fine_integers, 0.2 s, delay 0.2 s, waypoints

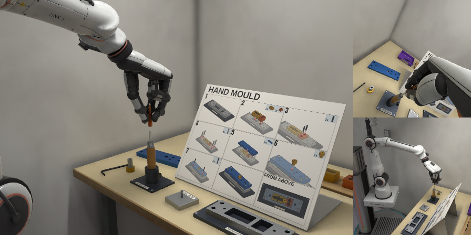R 556 -57 207, 5 -3 -100, 88 -47 6, 0, tips 22 55 176, 34 73 178, 9 77 177, -15 61 80, -31 59 72. Base. Camera -320 -501 466, 89 37 -26, 37 -93 -2
55641,-5745,20658,26488,15950,432,0,2169,5525,17644,3362,7339,17759,862,7729,17741,-1464,6098,7963,-3112,5939,7226,0,0,0

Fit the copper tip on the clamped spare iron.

55547,-5749,19928,26484,15983,529,0,2169,5975,17544,3312,7189,17759,835,7442,17638,-1465,6049,8114,-2997,5844,7356,-16,-6,1
